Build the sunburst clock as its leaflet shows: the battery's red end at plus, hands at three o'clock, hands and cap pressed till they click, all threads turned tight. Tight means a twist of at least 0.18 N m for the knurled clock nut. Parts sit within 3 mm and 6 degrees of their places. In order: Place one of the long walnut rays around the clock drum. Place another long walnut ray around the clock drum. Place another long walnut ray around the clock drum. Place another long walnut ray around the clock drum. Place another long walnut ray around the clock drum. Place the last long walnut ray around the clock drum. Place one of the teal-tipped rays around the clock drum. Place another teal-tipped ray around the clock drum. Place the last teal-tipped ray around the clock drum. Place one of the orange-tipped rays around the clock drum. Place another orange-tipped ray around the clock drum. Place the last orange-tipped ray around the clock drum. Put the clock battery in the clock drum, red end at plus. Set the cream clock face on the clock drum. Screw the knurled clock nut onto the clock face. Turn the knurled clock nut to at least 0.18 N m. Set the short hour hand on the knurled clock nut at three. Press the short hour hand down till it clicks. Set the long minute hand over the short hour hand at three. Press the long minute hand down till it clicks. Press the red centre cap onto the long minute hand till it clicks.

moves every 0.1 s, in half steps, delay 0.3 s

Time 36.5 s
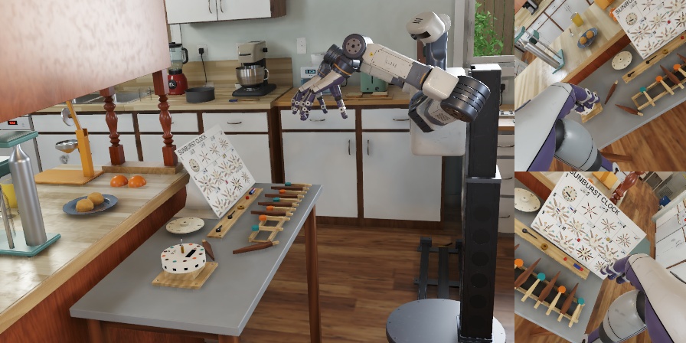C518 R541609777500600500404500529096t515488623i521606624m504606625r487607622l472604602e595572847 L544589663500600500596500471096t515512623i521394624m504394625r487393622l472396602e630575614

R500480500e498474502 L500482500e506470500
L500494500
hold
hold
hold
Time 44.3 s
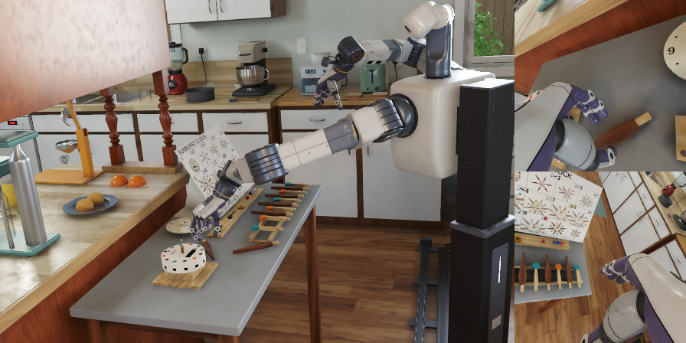C518 R556602751500600500439500579096t515488623i521606624m504606625r487607622l472604602e641564777 L446686675500600500595500531037t515479624i524427625m506427625r490460566l479461560e499610610

L498508500t499500500l500500501
L496518502t499503501l500500501
L496530502500502500500i500499500
L496536502r500499500
L496536502
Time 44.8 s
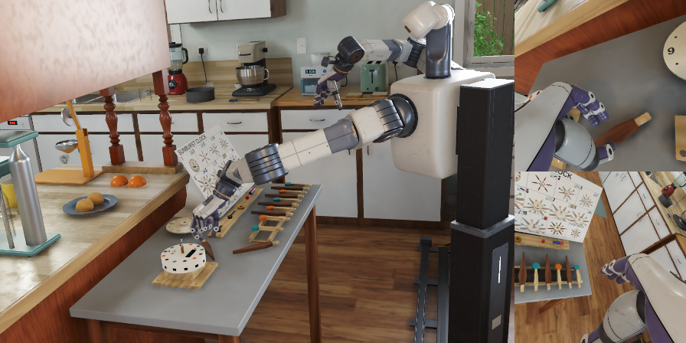C518 R556602751500600500439500579096t515488623i521606624m504606625r487607622l472604602e641564777 L445688676500600500595500531031t515476624i524430625m506430625r490460566l479461560e499611611

L498530502
L500518500
L500508498
hold
hold
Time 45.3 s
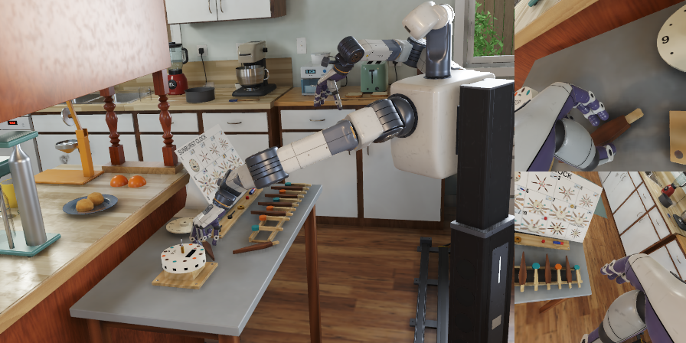C518 R556602751500600500439500579096t515488623i521606624m504606625r487607622l472604602e641564777 L445695676500600500595500530032t515477625i524430625m506430625r490460566l479461560e500614613

Lt500494500i500505500m500505500
hold
Lt500494500m500505500
Lt500495500i500505500m500505500
Lt501495499i500502500m500502499r500500499l500500499
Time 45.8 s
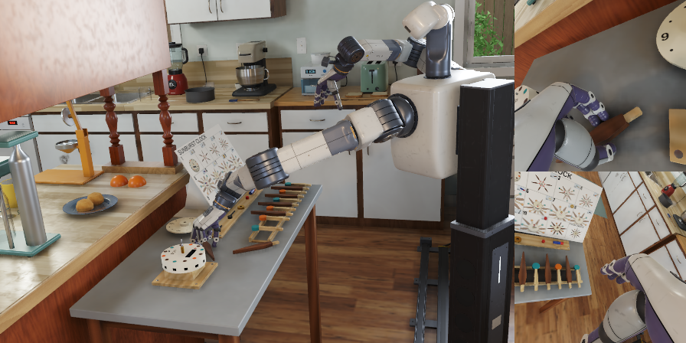C518 R556602751500600500439500579096t515488623i521606624m504606625r487607622l472604602e641564777 L445695676500600500595500530025t515474625i524433625m506433625r490460566l479461560e500614613

Lt501488497i499505499m500505498r500500497l500500497
Lt502481493i499507497m500507496l501500497
Li499508497r500500497
L500496500t501481494i499510497m500510496r500500497l501499497
L500478500t501482495i498511497e498484494
L500452500r500500497
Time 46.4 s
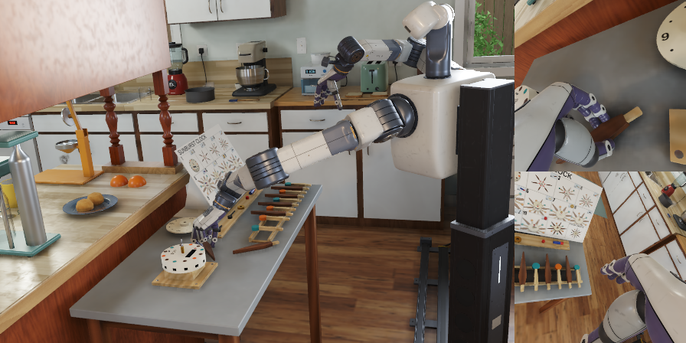C518 R556602751500600500439500579096t515488623i521606624m504606625r487607622l472604602e641564777 L445696676500600500595500530020t515470624i524435625m506435625r490460563l479461557e500614613

L500416500r500500497l500500498
L502392498500498500500
L507382482500490500500t502481494m499509497r500499497l500500498
L518394461500480500500
L528422428500464500500
